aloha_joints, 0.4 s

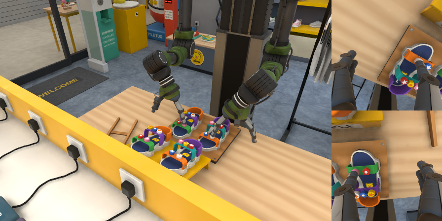R joints -15 -1 109 36 -96 110, 434 -71 82, 0 -6 -100, 3 -100 6, 126, tips 0 -76 145, 12 74 146, -12 74 147. L joints 8 -11 118 36 -96 111, 405 210 83, -2 6 -100, 37 -93 -6, 126, tips 0 75 145, 12 -74 146, -12 -74 146. Torso joints 728. Base. Camera 1102 438 691, -64 -51 -57, -60 80 -3
[0.140, -0.185, 2.059, 0.622, -1.677, 1.937, 1.00, 0.000, 0.075, 0.145, 0.012, -0.074, 0.146, -0.012, -0.074, 0.146, -0.256, -0.022, 1.895, 0.625, -1.682, 1.928, 1.00, 0.000, -0.076, 0.145, 0.012, 0.074, 0.146, -0.012, 0.074, 0.147, 0.728, 0.000, 0.000, 0.000]

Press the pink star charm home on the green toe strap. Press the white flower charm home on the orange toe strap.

[0.120, -0.227, 2.067, 0.581, -1.580, 2.023, 1.00, 0.000, 0.075, 0.146, 0.012, -0.074, 0.146, -0.012, -0.074, 0.147, -0.270, -0.056, 1.902, 0.592, -1.606, 1.991, 1.00, 0.000, -0.076, 0.145, 0.012, 0.074, 0.146, -0.012, 0.074, 0.146, 0.727, 0.000, 0.000, 0.000]
